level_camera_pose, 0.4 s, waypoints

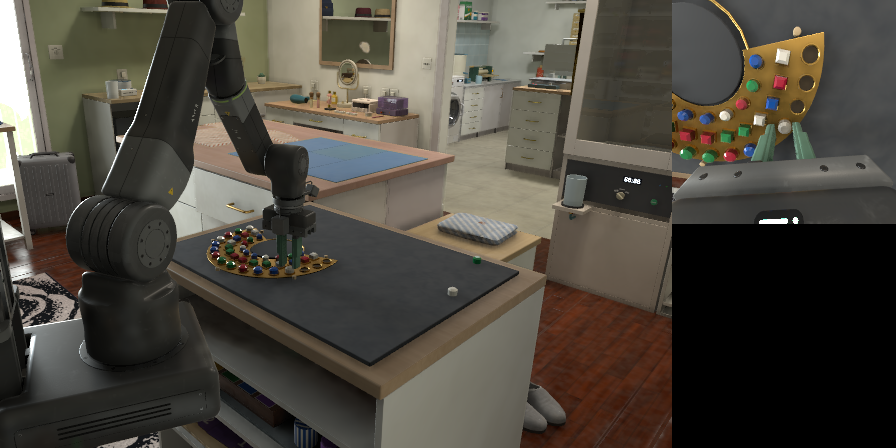R -95 492 1147, 0 100 0, 88 0 -47, 24. Base. Camera 533, 1 33 94, 100 -2 0
R476623537500600500588500453024 B500500500

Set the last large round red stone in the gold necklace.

R472617563501600502590500457033
